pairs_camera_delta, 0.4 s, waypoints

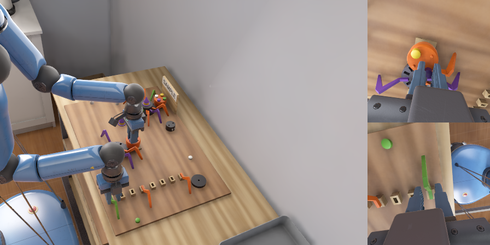R -242 259 1249, -12 73 68, -89 23 -40, 23. L -202 62 1438, -12 73 68, 49 63 -60, 15. Camera 1119, 12 -73 -67

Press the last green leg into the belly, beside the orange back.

R: position x=-1 y=+11 z=+11 rotation rx=-0.4 ry=+0.1 rz=-0.2 grip=-23 | L: position x=-1 y=+9 z=+9 rotation rx=+0.0 ry=-0.1 rz=-0.1 grip=-15
